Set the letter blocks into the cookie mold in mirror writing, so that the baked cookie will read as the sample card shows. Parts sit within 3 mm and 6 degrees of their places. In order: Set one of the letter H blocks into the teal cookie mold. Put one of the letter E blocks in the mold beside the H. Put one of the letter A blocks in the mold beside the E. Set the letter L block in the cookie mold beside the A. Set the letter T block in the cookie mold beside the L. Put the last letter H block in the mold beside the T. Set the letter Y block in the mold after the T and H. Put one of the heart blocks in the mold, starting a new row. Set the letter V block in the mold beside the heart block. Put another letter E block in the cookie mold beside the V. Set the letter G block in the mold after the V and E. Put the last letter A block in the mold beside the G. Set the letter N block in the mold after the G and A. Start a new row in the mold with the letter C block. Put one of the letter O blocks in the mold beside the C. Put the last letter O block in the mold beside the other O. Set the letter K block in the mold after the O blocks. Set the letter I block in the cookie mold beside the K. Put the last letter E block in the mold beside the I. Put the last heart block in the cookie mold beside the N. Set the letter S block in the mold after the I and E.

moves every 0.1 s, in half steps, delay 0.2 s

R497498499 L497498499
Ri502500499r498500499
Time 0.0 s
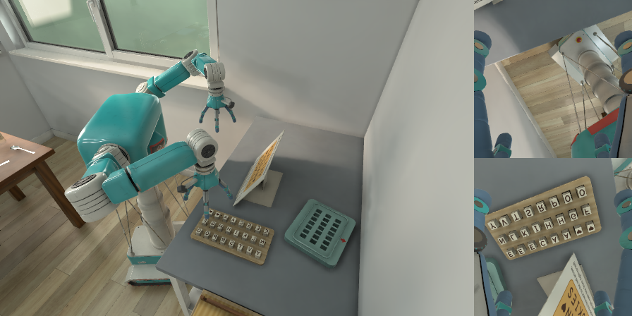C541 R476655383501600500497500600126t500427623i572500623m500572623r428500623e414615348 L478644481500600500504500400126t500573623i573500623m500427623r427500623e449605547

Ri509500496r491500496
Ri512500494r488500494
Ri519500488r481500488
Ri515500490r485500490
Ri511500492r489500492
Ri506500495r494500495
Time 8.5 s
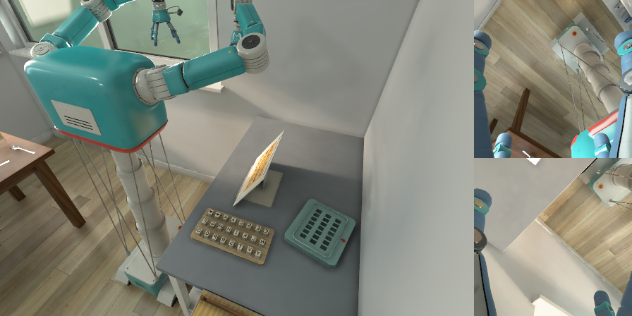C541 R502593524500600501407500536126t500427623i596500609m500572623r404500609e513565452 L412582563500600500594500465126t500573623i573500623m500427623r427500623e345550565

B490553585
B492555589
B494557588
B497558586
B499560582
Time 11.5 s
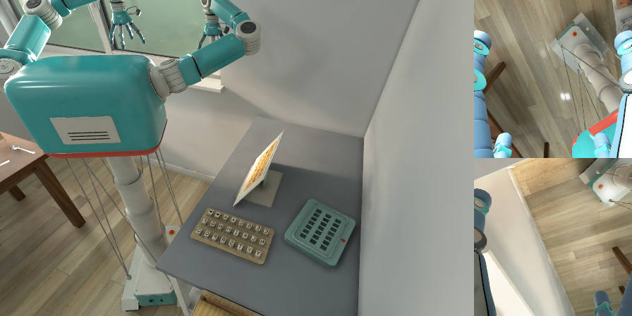C541 R473593550499600501400499495126t500427623i596500609m500572623r404500609e510565498 L375582551500600501600500505126t500573623i573500623m500427623r427500623e309550526

B490496482
L499500506 B490497491
R489494498 B484497490
L493492484 B477497487
B469497481
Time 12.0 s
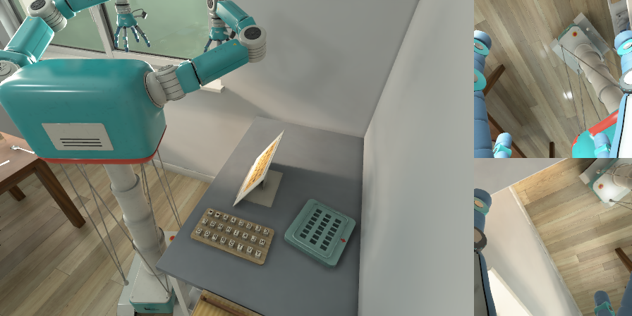C541 R479594537500600500400500502126t500427623i596500609m500572623r404500609e514565476 L381583543500600500600500499126t500573623i573500623m500427623r427500623e315550517

R506498494 L506496494 B462498474
B455499467
R499496495 B449499462
B443500460
B438500457
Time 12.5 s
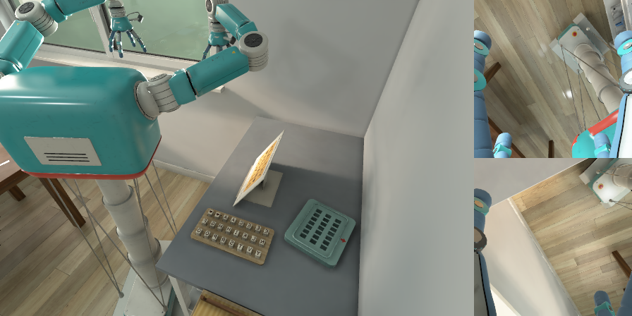C541 R482594511500600500400500505126t500427623i596500609m500572623r404500609e514565449 L384583521500600500600500495126t500573623i573500623m500427623r427500623e317550498

B433500456
B430500454
B428501453
R500496496 B427501452
B427500454
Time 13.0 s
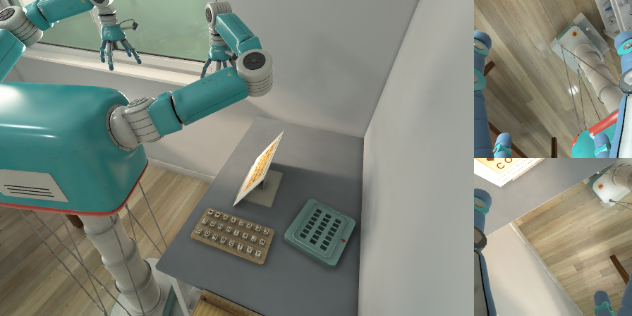C541 R486594464500600501401500515126t500427623i596500609m500572623r404500609e511565400 L389582484500600500599500486126t500573623i573500623m500427623r427500623e321550468

B427500454
B429500453
B431500454
B435500456
B440500457
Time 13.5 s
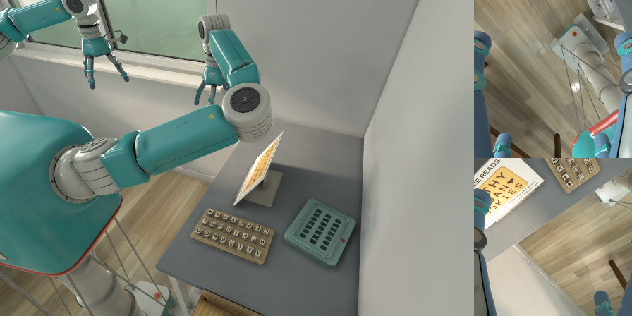C541 R485593420500600501403500524126t500427623i596500609m500572623r404500609e506565359 L391582448500600501597500477126t500573623i573500623m500427623r427500623e321550442

B445500460
B451500462
B458500465
B465499468
B472499471
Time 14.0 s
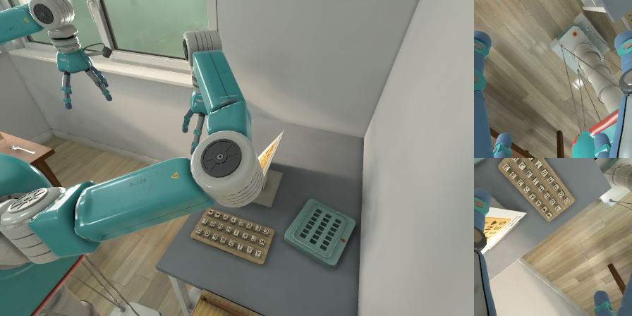C541 R482593381500600501405500532126t500427623i596500609m500572623r404500609e497565318 L390582417500600501595500469126t500573623i573500623m500427623r427500623e320550416

B480499473
B488498479
hold
R499500506 L499500504
hold
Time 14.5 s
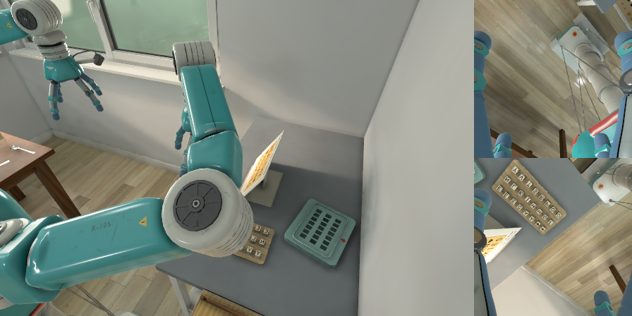C541 R481593364500600501407500536126t500427623i596500609m500572623r404500609e492565298 L391582404500600501593500464126t500573623i573500623m500427623r427500623e321550405

hold
hold
hold
hold
hold
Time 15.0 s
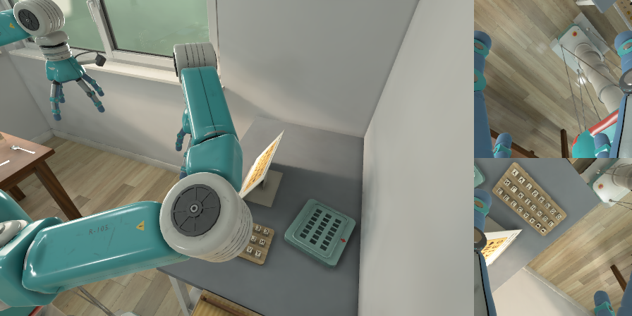C541 R481593363500600501407500537126t500427623i596500609m500572623r404500609e492565296 L392582404500600501593500463126t500573623i573500623m500427623r427500623e322550406

hold
hold
B500500500
R496498499502498502500
R493500505503494505500
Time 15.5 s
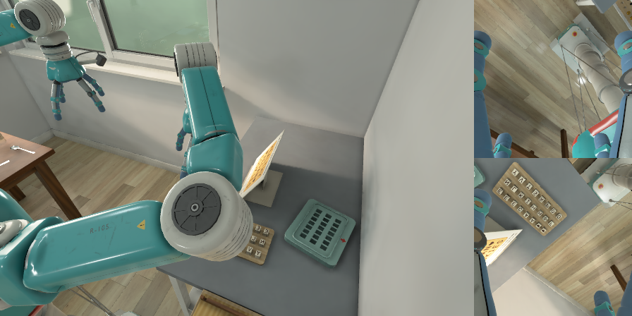C541 R481594363500600501407500537126t500427623i596500609m500572623r404500609e492565296 L392583405500600500593500463126t500573623i573500623m500427623r427500623e322550406

R487504508505490507500
R480506511508484511500
R473506514510480516500
R467506517513476520500
R460506522517472523500
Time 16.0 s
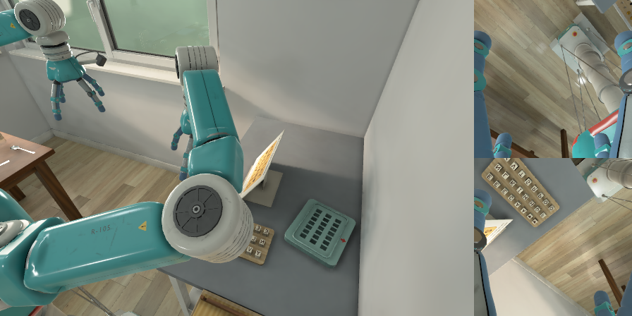C541 R478595366493600505404491528126t500427623i596500609m500572623r404500609e492566296 L392583405500600500593500463126t500573623i573500623m500427623r427500623e322550406

R456504523522468526500
R451500526528466529500
R447496528531466531500
R445490529535466532500
R444482531541466535500e507530497
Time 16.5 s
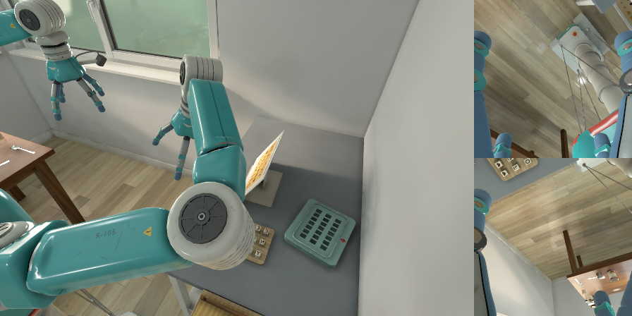C541 R464596374464591520407464493126t500427623i596500609m500572623r404500609e493570295 L392583405500600500593500463126t500573623i573500623m500427623r427500623e322550406

R446474532547468536500
R450466532553474537500
R458456534557480536500
R468448535561486534500
R482442536566496533500e503528482
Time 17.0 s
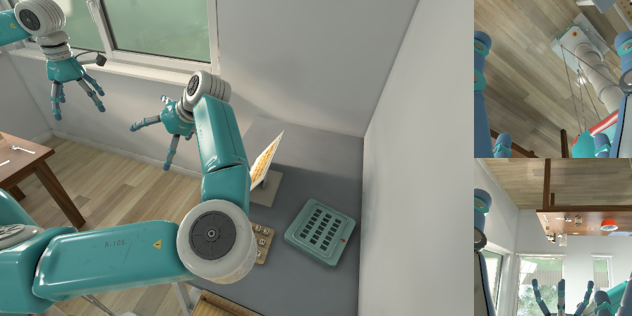C541 R451590383433564537426451453126t500427623i596500609m500572623r404500609e494576294 L392583405500600500593500463126t500573623i573500623m500427623r427500623e322550406

R498436536566506531500e503530482
R519432535566516529500e502530478
R539430535562528532500e502536476
R562434532548540540500e502542476
R581444527532548552500e500538476
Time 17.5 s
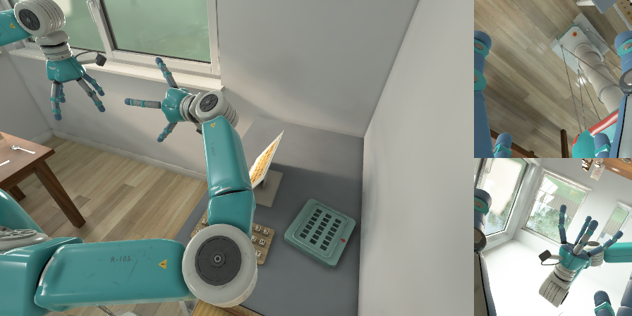C541 R450572393424513564436468430126t500427623i596500609m500572623r404500609e495584290 L392583405500600500593500463126t500573623i573500623m500427623r427500623e322550405

R594466521513548559500e498538475
R603486517500546565500e496540473
R606508511489542569500e496536475
R609534504481540570500e494538473
R608560497473538568500
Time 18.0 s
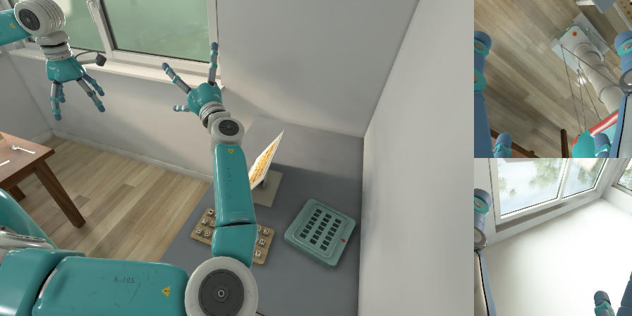C541 R475561400463470588432444452126t500427623i596500609m500572623r404500609e495594284 L392582405500600500593500463126t500573623i573500623m500427623r427500623e322550406

R599578488467536566500
R587598478461532565500e489538466
R568612469457526564500e489536470
R551626462454520561500e487534467
R536630451452516559500e485534465
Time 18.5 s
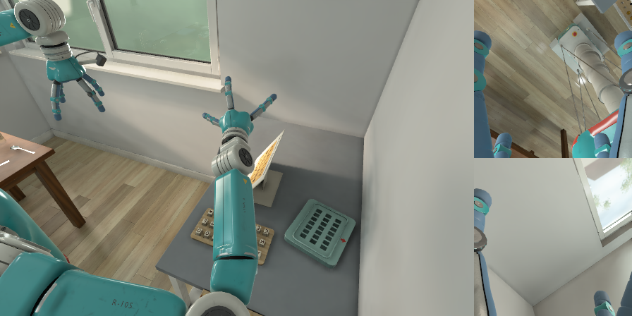C541 R503582398508491599472404493126t500427623i596500609m500572623r404500609e493603275 L392583405500600500593500463126t500573623i573500623m500427623r427500623e322550406

R522638437448512558500e484532463
R512644415443508552500e479534456
R513634393441506537500e476526449
R518618377444506519500e473518443
R523598368446506507500e473510443
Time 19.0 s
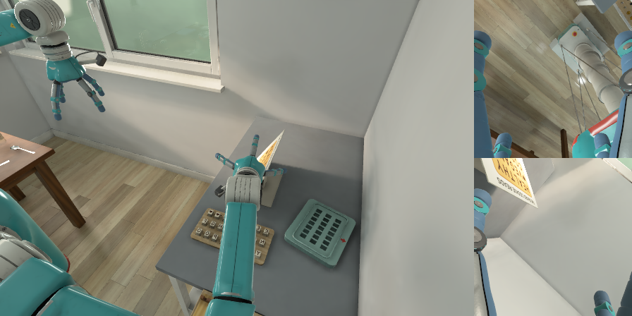C541 R510621381511543589523411540126t500427623i596500609m500572623r404500609e489611265 L392582405500600500593500463126t500573623i573500623m500427623r427500623e322550406

R524582364447506502500e473504443
R521568361449504502500e472500447
R514556363453504502500e472496449
R510546364455504503500e472492451
R505534369457504503500e475490457
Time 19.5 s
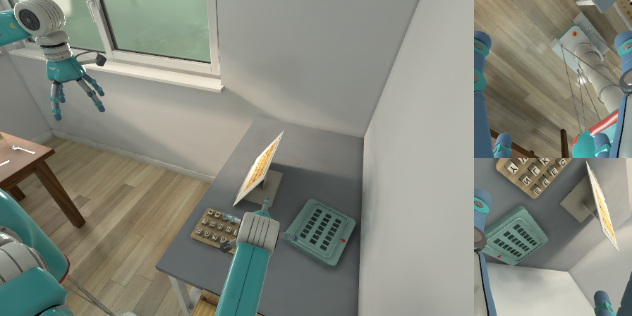C541 R516646345510580559531441575126t500427623i596500609m500572623r404500609e481615250 L392582405500600500593500463126t500573623i573500623m500427623r427500623e322550406

R502524375459502505500e476486460
R497516382463502506500e476484462
R495508392466502507500e477484466
R493502404471502505500e479486470
R492498414473502506500e482486475
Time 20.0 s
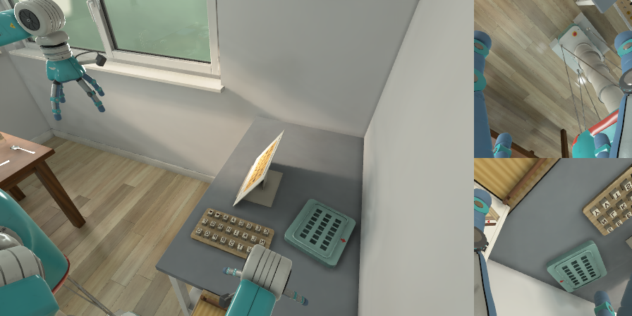C541 R516655311507596526535473590126t500427623i596500609m500572623r404500609e473612237 L392582405500600500593500463126t500573623i573500623m500427623r427500623e322550406

R490494425477502506500e485484479
R492494436481502505500e487486482
R492494448483502503500e490488486
R492492460487502504500e492490489
R494494475491502503500e495494493
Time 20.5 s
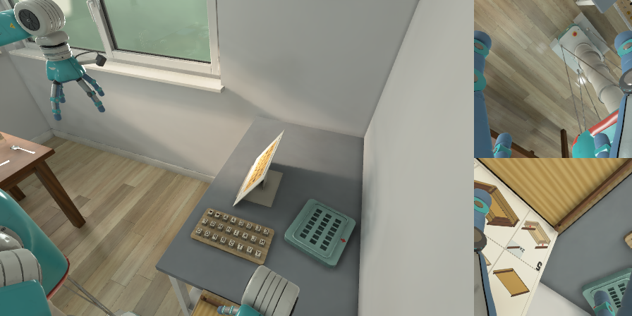C541 R514655290502600505538494593126t500427623i596500609m500572623r404500609e468608231 L392583405500600500593500463126t500573623i573500623m500427623r427500623e322550406

R498496486496500501500
hold
hold
R498498500
hold
hold
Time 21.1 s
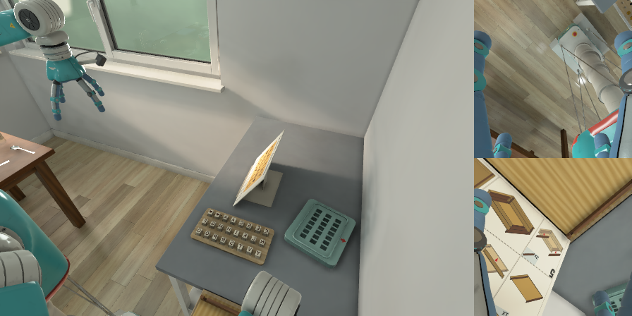C541 R513654285500600500538500593126t500427623i596500609m500572623r404500609e467607229 L392582405500600500593500463126t500573623i573500623m500427623r427500623e322550406

B505500500
B513500500
B521500500
B529500499
B538500499
B545500500
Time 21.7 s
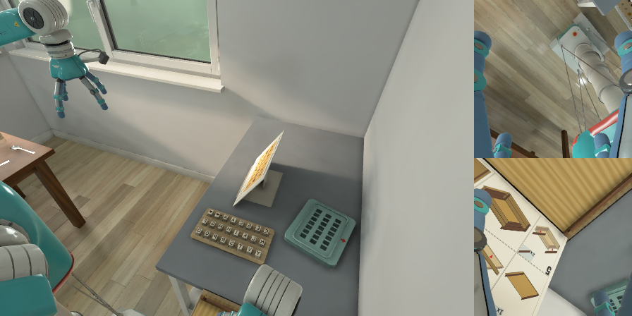C541 R515654291500600500538500592126t500427623i596500609m500572623r404500609e470607237 L394582410501600501593500463126t500573623i573500623m500427623r427500623e325550414

B552500500
B558500499
B563500499
B566500499
B569500499
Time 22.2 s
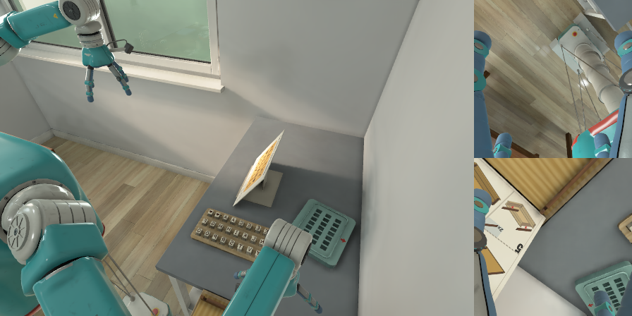C541 R525654315500600500538500592126t500427623i596500609m500572623r404500609e480607263 L405582435500600501593500463126t500573623i573500623m500427623r427500623e336550440

B571500499
B572500499
B571500498
B570500498
B567500499
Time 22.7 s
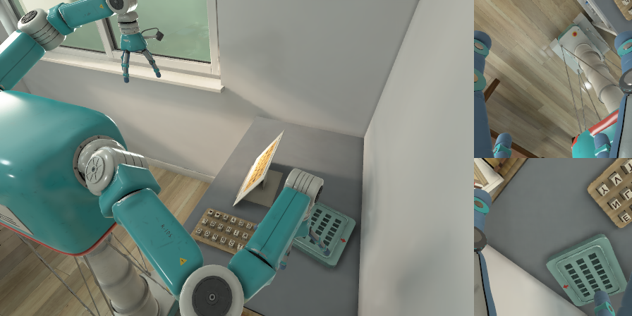C541 R538654346500600500539500592126t500427623i596500609m500572623r404500609e491607290 L418583467500600500593500462126t500573623i573500623m500427623r427500623e347550468

B563500500
B558500500
B553500500
B546500499
B539500499
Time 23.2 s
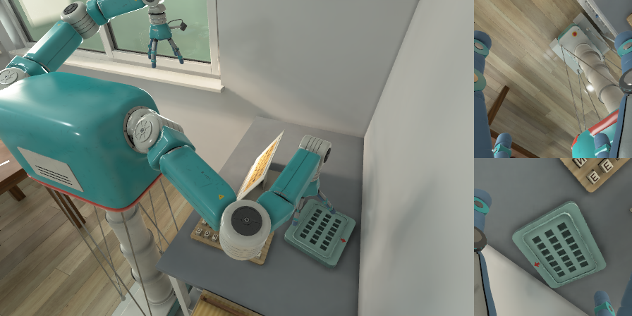C541 R552654380500600500539500592126t500427623i596500609m500572623r404500609e506607327 L433583501500600500592500462126t500573623i573500623m500427623r427500623e363550505

B530500500
B522499501
B513499501
hold
hold
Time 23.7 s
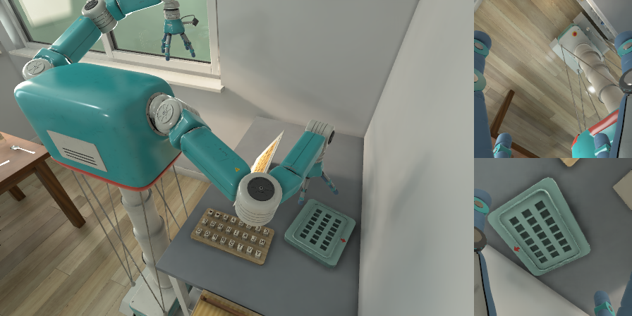C541 R558654395500600500539500592126t500427623i596500609m500572623r404500609e511607339 L439583516500600500592500462126t500573623i573500623m500427623r427500623e369550518

hold
hold
hold
hold
hold
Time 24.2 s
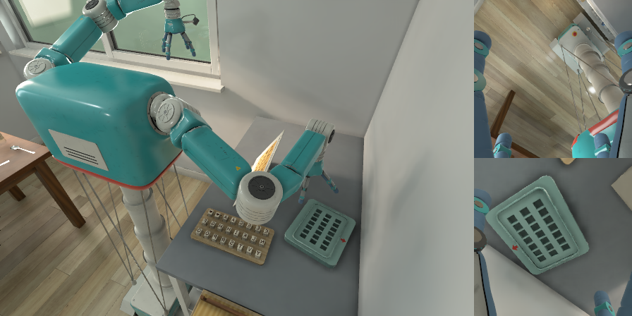C541 R558654396500600500539500592126t500427623i596500609m500572623r404500609e512607340 L439582517500600501592500462126t500573623i573500623m500427623r427500623e369550519

hold
R495504493t500506500m500494500 B500500500
R492512489t500512500m500488500
R487522482t500512500m500489500
R483528475t500510499m500490499
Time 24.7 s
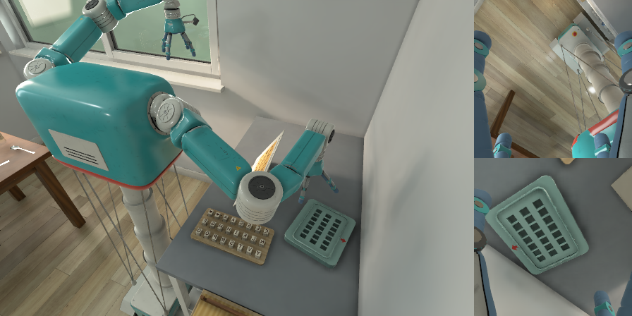C541 R558655395500600500539500592124t500431624i596500609m500569624r404500609e511608340 L439582517500600500592500462126t500573623i573500623m500427623r427500623e369550519

R476534470t500507500m500489500
R470540469t500505500m500489500
R466542473t500505500m500488500
R463542476t500506500m500489500
R461540480t500507500m500489500e458522482
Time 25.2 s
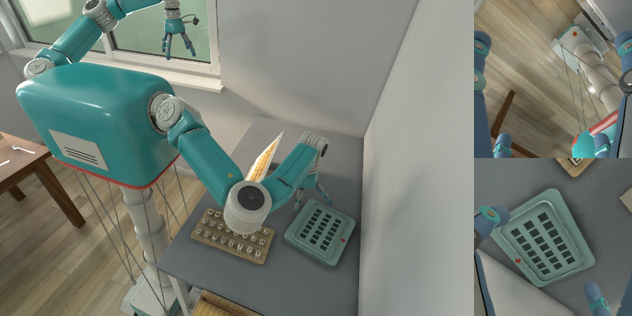C541 R553663389500600500539500592095t500445623i596500609m500553623r404500609e504611335 L439582517500600500592500462126t500573623i573500623m500427623r427500623e369550519

R458540482t500508500m500488500e451544489
R456538485t500508500m500488500e451542491
R455538489t500508500m500488500e457526490
R453538491t500511500m500487500e459516488
R453536493t500512500m500488500
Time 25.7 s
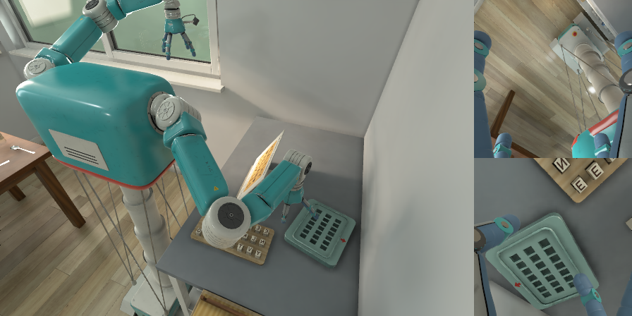C541 R543675384500600500539500592068t500455623i596500609m500536624r404500609e492619331 L439582517500600500592500462126t500573623i573500623m500427623r427500623e369550519

R452534495t500512500m500494500
R450534499502498500500t500513500m500495500
R449532501t500504499m500495498
R447532502t500510496i497500503m500482492r503500503
R447532504t500503499i501500500m500498499r499500500
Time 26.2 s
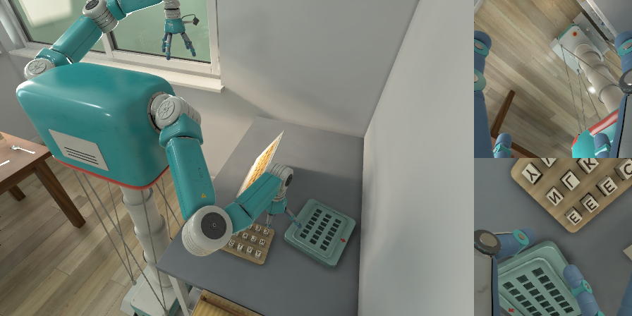C541 R530685383500600500539500592037t500472623i596500609m500523624r404500609e482622329 L439582517500600500592500462126t500573623i573500623m500427623r427500623e369550519

R448530506t500510497i498500502m500490495r502500502
R448528508t500498502i501500499m500508504r499500499
R448528508t500500501i501500499m500500501r499500499
R448526510t500497502m500508503
R447526514t500500501m500505502
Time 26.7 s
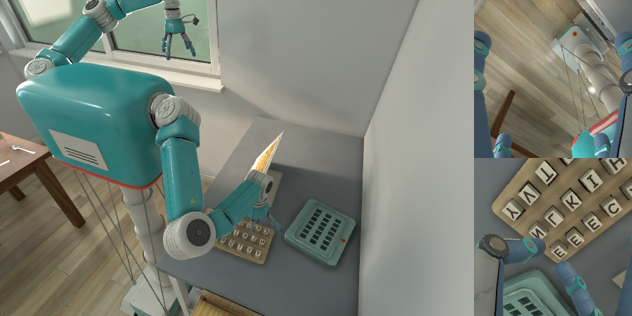C541 R516694384500600500538499592017t500482621i595500610m500512620r405500610e472625328 L439583517500600500592500462126t500573623i573500623m500427623r427500623e369550519

R447524516i502500498
R447524516r498500498e462520511
R447522518
R446522520
R448522523
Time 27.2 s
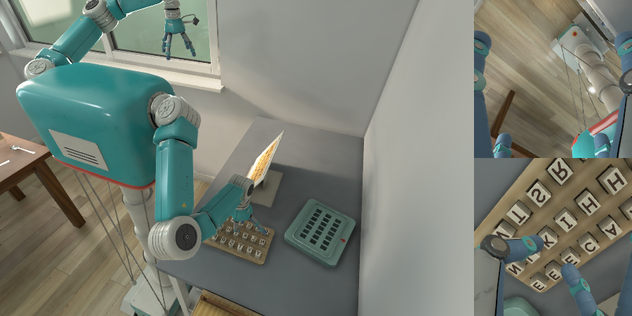C541 R502701388500600500539500592027t500480623i595500610m500520623r405500610e463630329 L439582517500600500592500462126t500573623i573500623m500427623r427500623e369550519

R450520523
R454516523
R460514522
R471510516
R480506511
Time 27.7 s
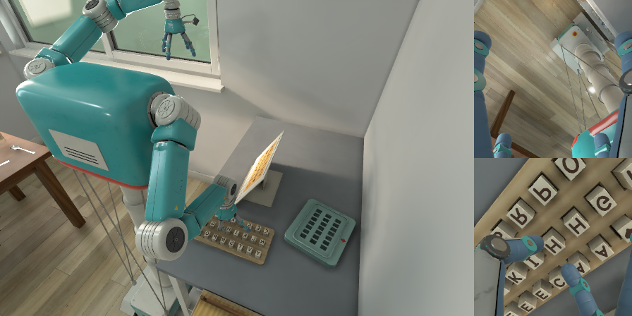C541 R489707394500600500539500592027t500480623i595500610m500520623r405500610e454634332 L439583517500600500592500462126t500573623i573500623m500427623r427500623e369550519

R489502506
hold
hold
hold
hold
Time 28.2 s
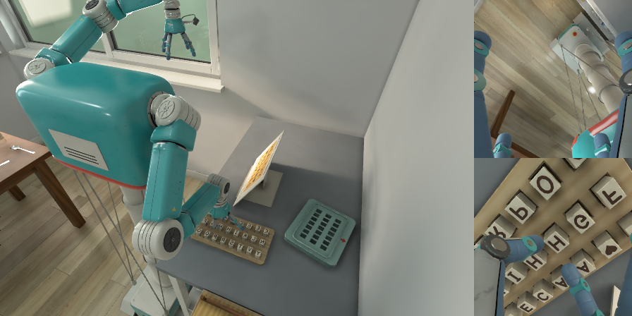C541 R484709397500600500539500592027t500480623i595500610m500520623r405500610e452637334 L439583517500600500592500462126t500573623i573500623m500427623r427500623e369550519

hold
R500496498
hold
R500498498
hold
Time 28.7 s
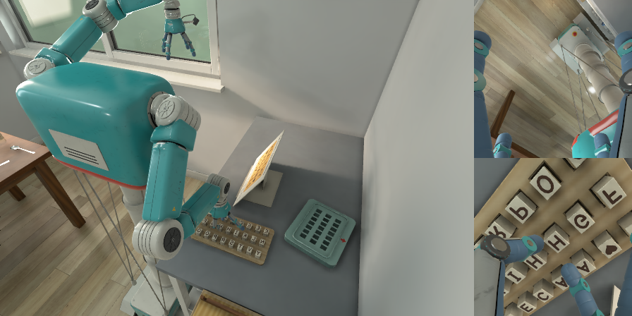C541 R484709397500600500539500592027t500480623i595500610m500520623r405500610e452636334 L439583517500600500592500462126t500573623i573500623m500427623r427500623e369550519

hold
R497514504
R495528507
R495520507
R495506503
hold
